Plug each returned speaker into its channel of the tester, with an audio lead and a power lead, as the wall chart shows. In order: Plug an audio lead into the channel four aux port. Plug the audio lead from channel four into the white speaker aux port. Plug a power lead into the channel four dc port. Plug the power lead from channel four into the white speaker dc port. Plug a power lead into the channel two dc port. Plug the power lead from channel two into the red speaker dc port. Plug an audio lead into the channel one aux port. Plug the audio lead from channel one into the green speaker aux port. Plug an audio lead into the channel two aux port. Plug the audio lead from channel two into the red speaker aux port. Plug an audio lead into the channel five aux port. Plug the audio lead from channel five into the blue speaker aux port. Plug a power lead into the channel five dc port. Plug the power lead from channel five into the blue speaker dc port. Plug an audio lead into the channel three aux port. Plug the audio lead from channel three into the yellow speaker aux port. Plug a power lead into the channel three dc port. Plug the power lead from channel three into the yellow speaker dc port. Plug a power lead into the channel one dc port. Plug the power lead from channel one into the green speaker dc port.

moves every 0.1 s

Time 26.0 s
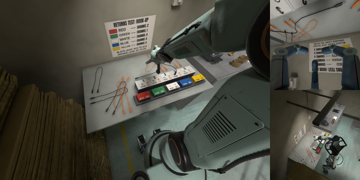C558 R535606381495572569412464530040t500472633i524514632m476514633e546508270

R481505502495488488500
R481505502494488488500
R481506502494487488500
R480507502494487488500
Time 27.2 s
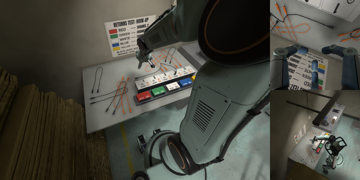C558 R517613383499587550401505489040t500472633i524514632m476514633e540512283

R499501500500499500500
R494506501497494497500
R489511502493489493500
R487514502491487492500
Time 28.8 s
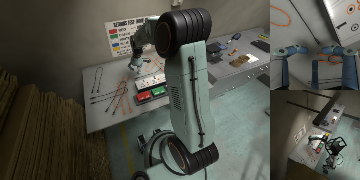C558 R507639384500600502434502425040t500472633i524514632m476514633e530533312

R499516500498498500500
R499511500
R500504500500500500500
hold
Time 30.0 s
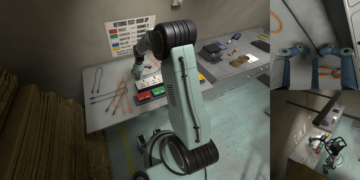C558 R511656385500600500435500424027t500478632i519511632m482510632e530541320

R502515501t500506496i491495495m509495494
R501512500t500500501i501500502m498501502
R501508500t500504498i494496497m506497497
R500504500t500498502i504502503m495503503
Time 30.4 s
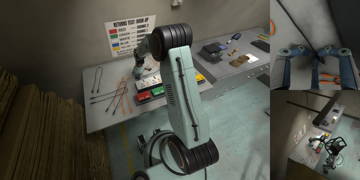C558 R512661385500600500435500424018t500482631i514508630m486508630e530544322

Ri503502502
hold
Rt500499501
hold
R500501500
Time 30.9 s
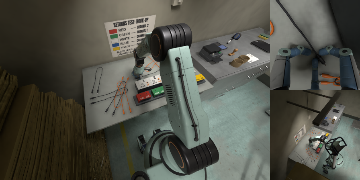C558 R512662385500600500435500424024t500480632i517510632m483510632e530544322

R500502500
R500502500
hold
Ri500500501m500500501
hold
Rt500505501i496498501m504498501
hold
Ri496498500m504498500
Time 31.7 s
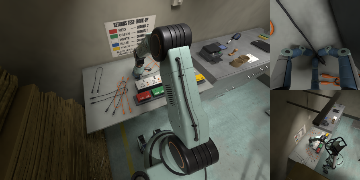C558 R512662386500600500435500424016t500485633i514508633m486509633e530544322

Rt500504500i496497500m504497500
Rt500504500i496497500m504497500
Rt500504500i496498500m504497500
Rt500504500i500501500m504498500
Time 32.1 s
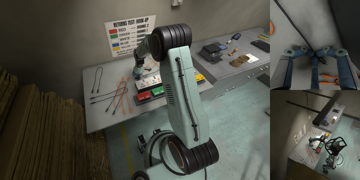C558 R512662386500600500435500424008t500489633i511506632m490505632e530544322

Rt500504500i501501500m504498500
Rt500505500m500501500
Rt500504500m499501500
Rt500505500
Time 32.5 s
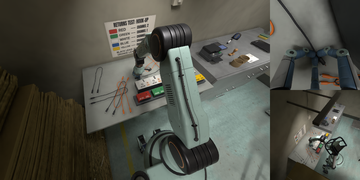C558 R512662386500600500435500424005t500493632i512508632m491505632e530544322

Rt500505500
Rt500505500
Rt500505500
Rt500505496i493494495m508495495
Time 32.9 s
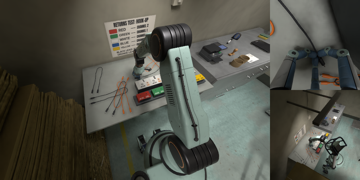C558 R512662386500600500435500424004t500497633i512509633m490506632e530544322

Rt500511491i485489488m516491488
Rt500515486i479485481m521487481
hold
hold
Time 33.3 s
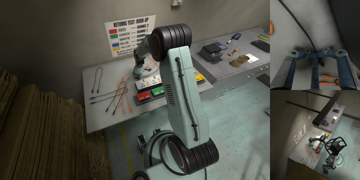C558 R512662385500600500435500424000t500498631i509508631m492504631e530544322

Rt500514488i482487483m519489483
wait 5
R500498500
R500495500
R500491500
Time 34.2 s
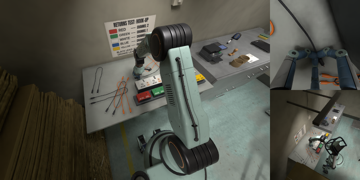C558 R512661385500600500435500424000t500498631i509508631m492504631e530544322

R500488500t500513489i483488485m517490485
R500485500t500510493i488490490m513493490
R500484500t500506496i492493494m509495494
R500484500
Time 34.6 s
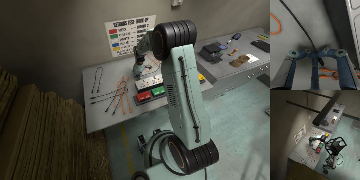C558 R512655385500600500435500424000t500497632i509508632m492504631e531540319

R500485500t500507495
R500491500
hold
hold
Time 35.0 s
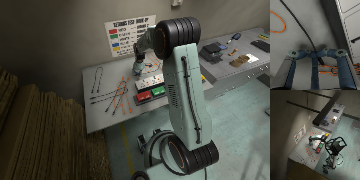C558 R512651385500600500435500424000t500497632i510508632m492504632e531538318

R501490500500501500500t500509494i490492492m511494492
R503480499500502501500t500509493i488491490m512493491
R503479498500506502500t500510493
R503483498499511504500m512493490
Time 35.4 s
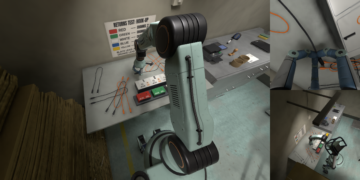C558 R512645385499600500431499427000t500497632i509508632m492504632e532535315

R503483499498514505500
R503482499498516506500
R504481499498517506500
R504481498498518506500
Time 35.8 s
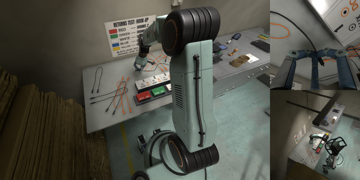C558 R514637384490600499417491445000t500498632i509508632m492504632e536531312

R504481498498518507500
R504481498498517507500
R504480498497517507500
R505480498497517507500
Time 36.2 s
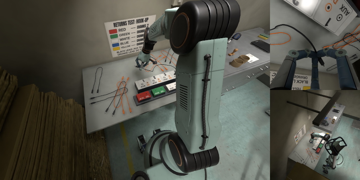C558 R515630383481598500408483466000t500498632i509508632m492504632e540527308

R505482498497517507500
R506481497496517507500
R506482496496517507500
R507482497496517507500
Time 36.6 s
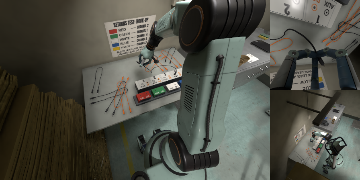C558 R517620382470595502405470495000t500498632i510508632m492504632e543523304

R508483496496516507500
R509483495495516507500
R510484495495517507500
R511485495495517507500
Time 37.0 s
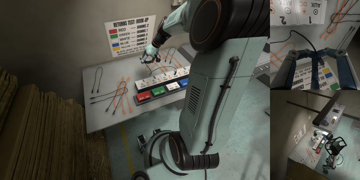C558 R520614380462593504409462517000t500498632i510508632m492504632e546520299

R511486493494516507500
R511487493494516507500
R512489493494516507500
R513489493494516507500
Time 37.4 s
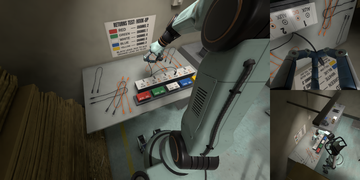C558 R525607377453588507423455545000t500498632i510507632m492504632e549517294

R514491492494516508500
R514491492494516508500
R514492492493516507500
R513493492493515507500
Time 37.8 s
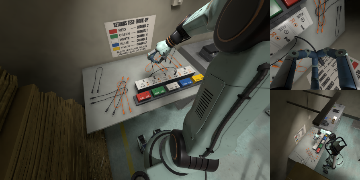C558 R531603374446583512442452566000t500498632i510507632m492504632e552514290

R513495492493515507500
R515496492492515508500
R515497492493515508500
R514498491493515508500
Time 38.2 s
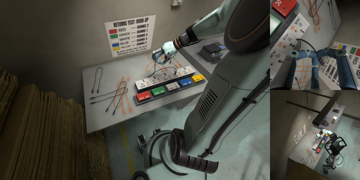C558 R536601371439578517464455582000t500498632i510507632m492504632e554513286

R514499491492515508500
R514500492492515508500
R514501492492515508500
R514501491492515508500
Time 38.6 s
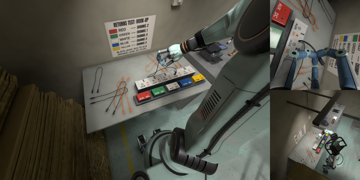C558 R542601367434572522490462592000t500498632i510507632m492504632e556512284

R513501492492514508500
R513501492492514508500
R513502492493514508500
R513502492493515509500
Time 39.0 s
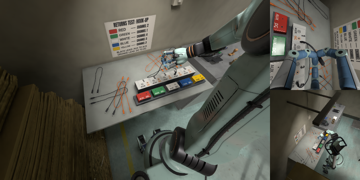C558 R547601364432567528511472595000t500498632i510507632m492505632e557511282

R513503491492515510500
R513503492492514509500
R513504493493514509500
R513504492493514510500
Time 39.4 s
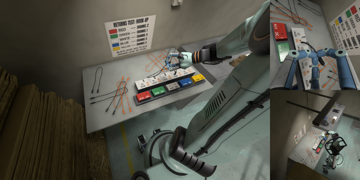C558 R553602360430560538538487592000t500498632i510507633m492505632e559511281

R512504492492514510500
R512504492492514510500
R512505492493513510500
R511505493494512509500
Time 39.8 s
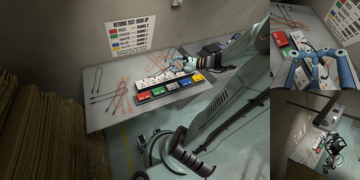C558 R559604357429554546557504582000t500498632i510507633m492505632e562511281

R506503496496508506500
hold
hold
R500500500
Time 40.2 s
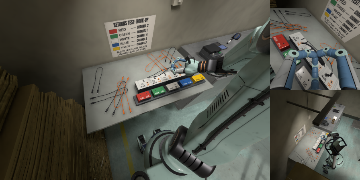C558 R560605356430552549562510578000t500498632i510507633m492505632e562511281

hold
R501500499499501501500
R504503497497506505500
R509506494494510509500
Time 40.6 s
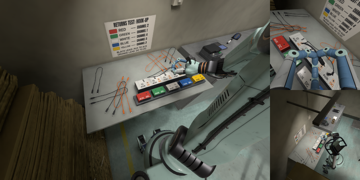C558 R561605356430551550564514575000t500498632i510507633m492505632e563511281

R511508493493512511500
R510509494492513511500
R508510495492513512500
R506512495492512512500
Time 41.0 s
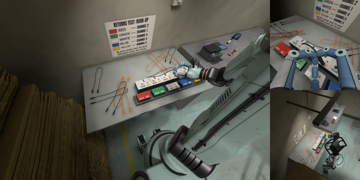C558 R566609353432544559573536558000t500498632i510507633m492505632e567513283

R505513496492511513500
R505513497492510513500
R504514497492511513500
R504515497492511513500
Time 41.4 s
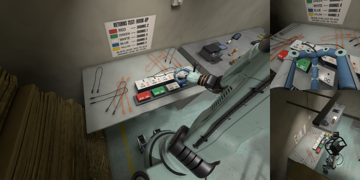C558 R568615352434538565572556540000t500498632i510507633m492505632e573516287

R503515497492510513500
R503514498492510513500
R502515498491510513500
R501515498492509512500
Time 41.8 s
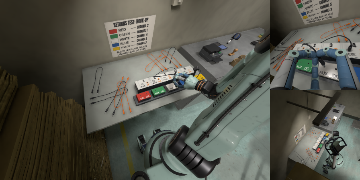C558 R569620351437534570565572524000t500498632i510507633m492505632e579520292

R501513499493508511500
R500512499494507509500
R500514499496504506500
R500515500498502503500
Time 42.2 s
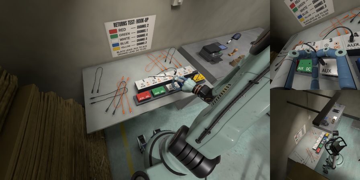C558 R569626351439531573556582512000t500498632i510507633m492505632e584524296

R500510500
hold
hold
R500500500
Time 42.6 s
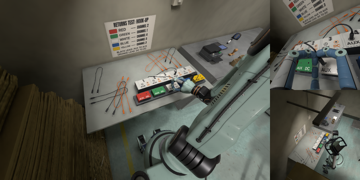C558 R569629351439531573556582511000t500498632i510507633m492505632e585526298

hold
R500501501
R498503503
R496505506
R496507508
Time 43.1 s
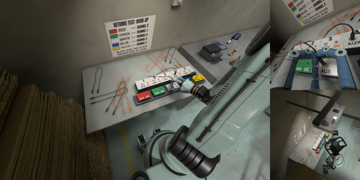C558 R568630352439531573556582511000t500498632i510507633m492505632e585527299

R496508507
R496508504
R497507502
R497506501
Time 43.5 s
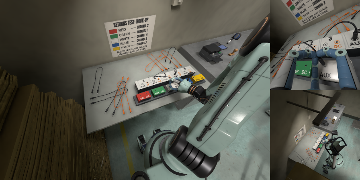C558 R567633354439531573556582511000t500498632i510507633m492505632e586530302

R498505500
R501502499498500500500
R503500497495501499500t500510492i486491488m514492489
R504499496493502498500t500512490i483490485m516491486
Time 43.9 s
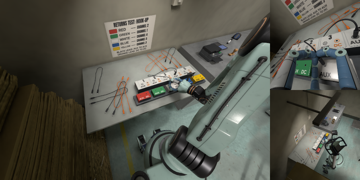C558 R567634354440534572556582508000t500498632i510506633m492505632e585529302

R504499496493502498500t500514488i481488482m518489483
R504499496494501499500t500516486i479487479m520488480
R505500496494501499500t500518484i477486476m522487477
R505500497494501499500t500519482i475485473m524486474
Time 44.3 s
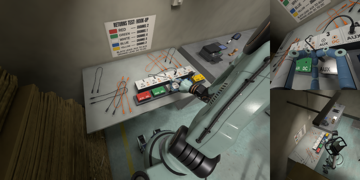C558 R568634353442541570558582501000t500498632i510506632m493505631e582525298

R504500497494501499500t500518483i476486475m523486476
R502500498496501499500t500516486i479487479m520488480
Rt500514489i482489484m518489484
Rt500511492i485491488m514491489
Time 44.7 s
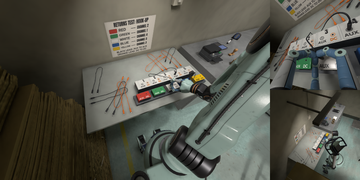C558 R570634351443546568559581494000t500498632i510506632m493505631e581523296

Rt500509494i488493491m511493492
Rt500506496i492495494m508495495
R500500500t500504498i495497496m505497497
R500498500501499499500i495497496m504497497
